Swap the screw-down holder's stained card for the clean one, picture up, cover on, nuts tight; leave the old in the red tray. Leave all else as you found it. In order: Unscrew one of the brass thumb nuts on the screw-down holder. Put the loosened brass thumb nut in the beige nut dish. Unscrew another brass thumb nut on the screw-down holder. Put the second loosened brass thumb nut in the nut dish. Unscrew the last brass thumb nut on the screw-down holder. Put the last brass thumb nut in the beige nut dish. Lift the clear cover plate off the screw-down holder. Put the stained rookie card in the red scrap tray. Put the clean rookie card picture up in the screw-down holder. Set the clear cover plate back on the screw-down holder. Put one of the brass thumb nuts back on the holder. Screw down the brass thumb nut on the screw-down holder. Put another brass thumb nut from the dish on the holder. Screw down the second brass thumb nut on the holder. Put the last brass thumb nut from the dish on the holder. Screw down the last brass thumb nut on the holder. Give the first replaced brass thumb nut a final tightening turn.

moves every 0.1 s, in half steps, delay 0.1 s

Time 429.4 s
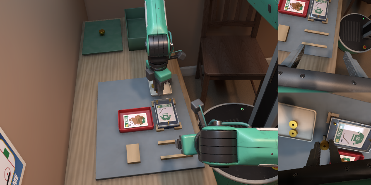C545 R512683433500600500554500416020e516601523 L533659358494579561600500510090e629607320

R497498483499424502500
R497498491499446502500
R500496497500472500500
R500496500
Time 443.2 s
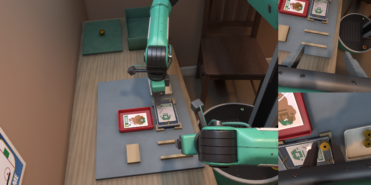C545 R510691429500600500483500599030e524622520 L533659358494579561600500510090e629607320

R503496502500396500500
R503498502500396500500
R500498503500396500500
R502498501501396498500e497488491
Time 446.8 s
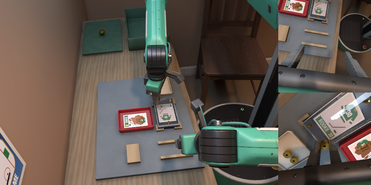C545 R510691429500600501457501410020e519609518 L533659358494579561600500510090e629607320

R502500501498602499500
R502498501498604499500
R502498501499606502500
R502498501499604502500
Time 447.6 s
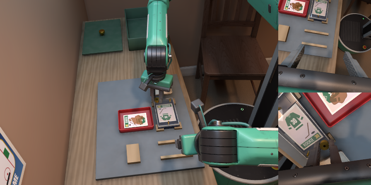C545 R511691429500600501407500536020e521616520 L533659358494579561600500510090e629607320

R499500502499606502500
R499500502499604502500
R499500502499606502500
R499500502499606502500
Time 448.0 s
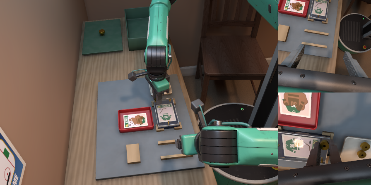C545 R511691429501600500469500595020e523621520 L533659358494579561600500510090e629607320

R499500504499604502500
R499500504499604502500e518532498
R499500504499604502500
R499500504500604500500
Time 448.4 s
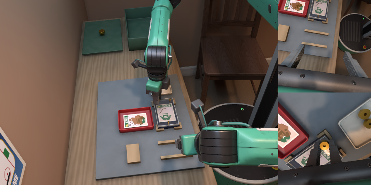C545 R511691429500600500546500589020e526627521 L533659358494579561600500510090e629607320

R499500504500604500500
R499500504500598500500
R501500506500562500500
R501500506500520500500
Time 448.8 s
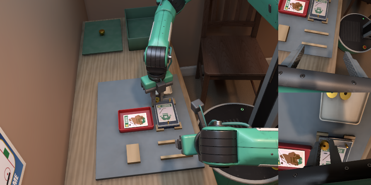C545 R511691428500600500595500531020e530633520 L533659358494579561600500510090e629607320

hold
hold
R501500506500500500513
hold
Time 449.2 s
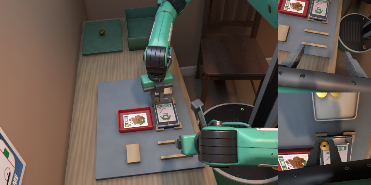C545 R510691428500600500598500522020e531634520 L533659358494579561600500510090e629607320

hold
hold
R503488500499496502500
R503468500499488502500
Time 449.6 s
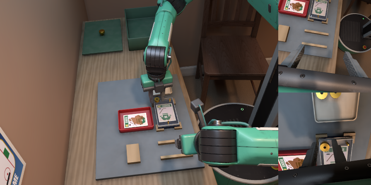C545 R510691429500600500598500522033e531634520 L533659358494579561600500510090e629607320

R504462515500468500500
R507472539500440500500
R509484557500418500500
R511494568501410498500
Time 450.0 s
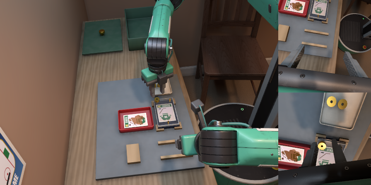C545 R511685434500600500585501553033e527630525 L533659358494579561600500510090e629607320

R512498574501408498500
R513500572500410500500
R511504564500414500500
R509514553500422500500
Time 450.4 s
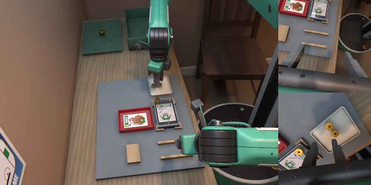C545 R514685449500600500531500595033e523625541 L533659358494579561600500510090e629607320

R506522533500442500500
R503526517500462500500
R501520506502478501500
R502508501
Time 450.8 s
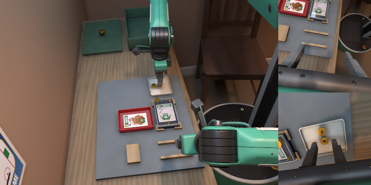C545 R514690455500600500492500600033e523623548 L533659358494579561600500510090e629607320

R502500501
hold
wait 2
R500514503
R499530502498500499500
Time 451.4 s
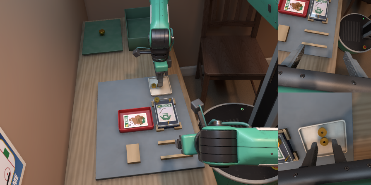C545 R515691455500600500491500600033e523624548 L533659358494579561600500510090e629607320

R502524501
R503510502500500500500
hold
hold
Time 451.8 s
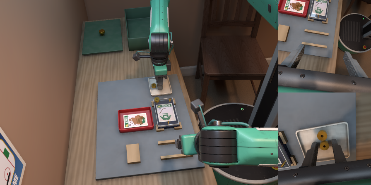C545 R514696455500600500491500600033e524626547 L533659358494579561600500510090e629607320

R502498501500500500468
hold
hold
hold
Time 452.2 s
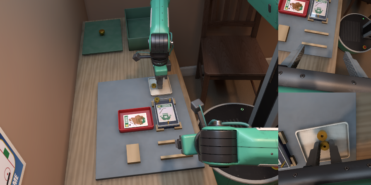C545 R514696455500600500491500600020e524626547 L533659358494579561600500510090e629607320

hold
hold
R502476501500490500500
R502454501500474500500
R502446497500444500500
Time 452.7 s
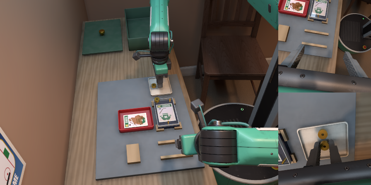C545 R514693455500600500485500599020e523625547 L533659358494579561600500510090e629607320

R502450490500414500500
R503466475500402500500
R506484460500400500500
R507494451500398500500
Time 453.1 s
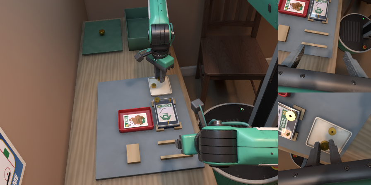C545 R515684451500600500429500570020e519616545 L533659358494579561600500510090e629607320

R505496450500396500500
R507496451500396500500
R507496451500396500500
R505496450500396500500
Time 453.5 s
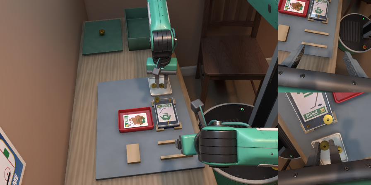C545 R516684440500600501400500499020e517611533 L533659358494579561600500510090e629607320

R507498451500398500500
R507498451500396500500
R506496453500396500500
R505496450498398499500
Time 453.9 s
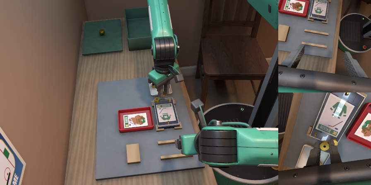C545 R517684428500600501431501428020e518607520 L533659358494579561600500510090e629607320

R507496451500398500500
R507496451499396502500
R507496451499396502500
R507498451500396500500
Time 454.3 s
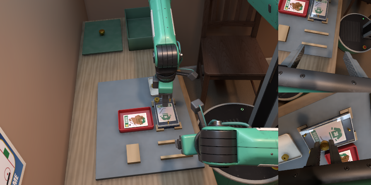C545 R518683417500600500501500400020e520604509 L533659358494579561600500510090e629607320

R507498451500396500500
R506496453500400500500
R505496457500410500500
R506496467499428502500
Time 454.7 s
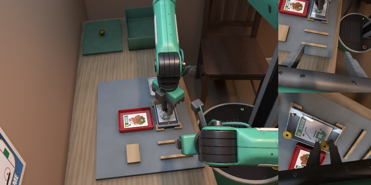C545 R519683406500600500570500429020e524602497 L533659358494579561600500510090e629607320

R505498479499448502500
R502498490500474500500
hold
hold
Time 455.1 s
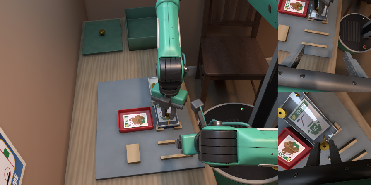C545 R519683401500600500589500454020e527602491 L533659358494579561600500510090e629607320

hold
R502508504
R503520507
R502524504
R500520503
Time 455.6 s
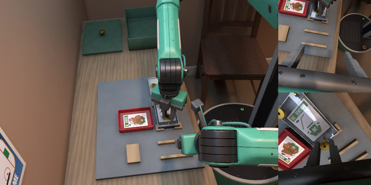C545 R519686402500600500589500454020e528603491 L533659358494579561600500510090e629607320

R503514502
R503510502
R500508503
R500506503
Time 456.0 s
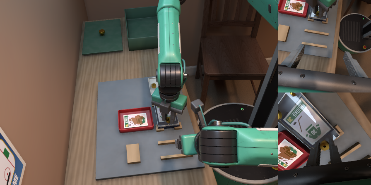C545 R519690402500600500589500454020e529606491 L533659358494579561600500510090e629607320

R502504501
hold
hold
hold
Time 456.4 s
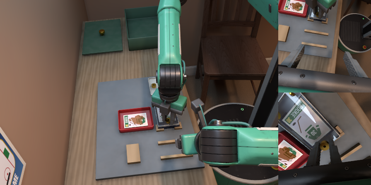C545 R520691402500600500589500454020e529606490 L533659358494579561600500510090e629607320

R500502503499542502500
R500502503499588502500
R500502503500604500500
R500502503500606500500
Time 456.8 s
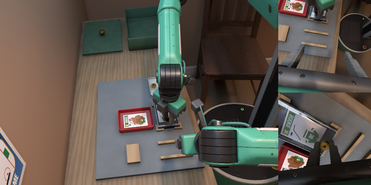C545 R520691402500600500563500422020e529606491 L533659358494579561600500510090e629607320

R500502503499606502500e506516499
R500502503499604502500
R500502503500606500500
R500502503500606500500
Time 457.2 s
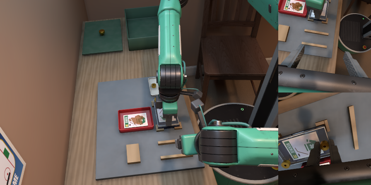C545 R520691402500600500498500400020e530609491 L533659358494579561600500510090e629607320

R502502504499606502500
R502502504499606502500
R502502504500606500500
R502502504500606500500
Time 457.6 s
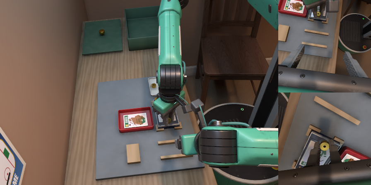C545 R520691402500600500421500439020e530610491 L533659358494579561600500510090e629607320

R502502504500606500500
R502502504500606500500
R502502504499606502500
R502502504499606502500e508520503
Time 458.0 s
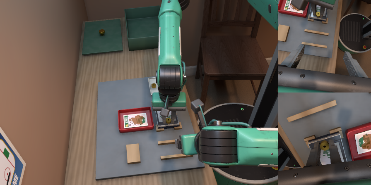C545 R519691402500600501401500514020e531612492 L533659358494579561600500510090e629607320

R501502506500606500500
R501502506500606500500
R502502504500606500500
R502502504500608500500
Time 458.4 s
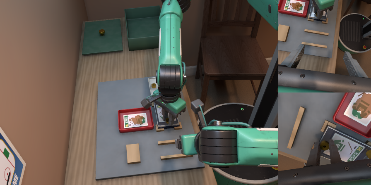C545 R519691402500600500441500581020e531615492 L533659358494579561600500510090e629607320

R502502504498606499500
R502502504499606502500
R501502506499606502500
R501502506500606500500
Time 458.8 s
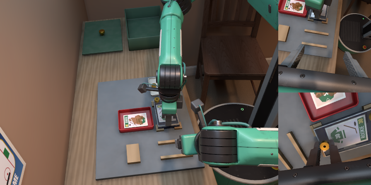C545 R519691402500600500517500599020e532618493 L533659358494579561600500510090e629607320

R501502506498606499500
R504502505498606499500
R503502507500604500500e517524497
R503502507500600500500
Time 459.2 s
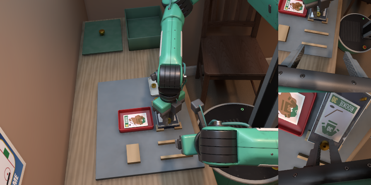C545 R519691402500600499582500557020e534621494 L533659358494579561600500510090e629607320

R501502506500562500500
hold
hold
hold
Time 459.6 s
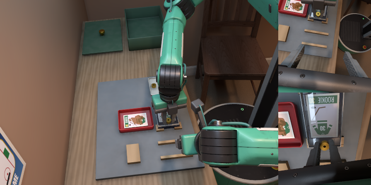C545 R519691402500600499597500523020e536624494 L533659358494579561600500510090e629607320

R501502506500502500510
hold
R502500504
hold
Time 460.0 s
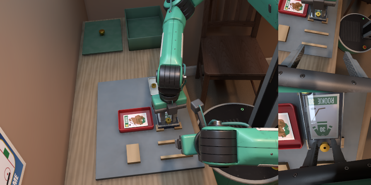C545 R519691402500600500597500522030e536625494 L533659358494579561600500510090e629607320

R503498502500474500500
R502498501500430500500
R500496503500402500500
R500496503500392500500
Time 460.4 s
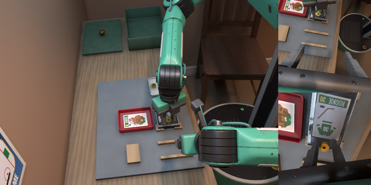C545 R519691402500600500584500554030e535623494 L533659358494579561600500510090e629607320

R502496501500390500500
R502496501500392500500
R503498502500390500500
R502498501500390500500
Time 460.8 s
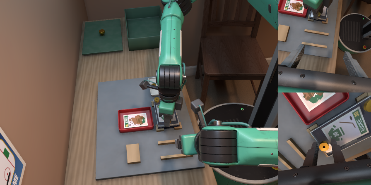C545 R519691402500600500517500599030e533619493 L533659358494579561600500510090e629607320

R503498502500392500500
R502496504500392500500
R500496503500390500500
R502498501500390500500
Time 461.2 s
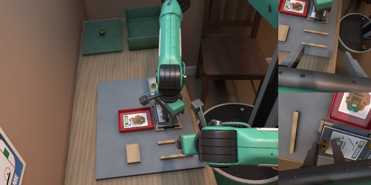C545 R520691402500600500438500579030e531615493 L533659358494579561600500510090e629607320

R502496501500390500500
R500496503500390500500
R503498502500392500500
R503498502500392500500
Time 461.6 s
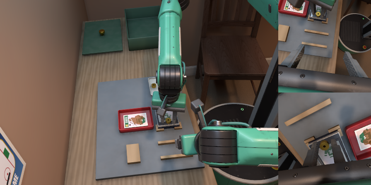C545 R519691402500600501400500507030e531612492 L533659358494579561600500510090e629607320

R502496501500392500500
R500496503500390500500
R502498504500390500500
R502498501500392500500e503500495
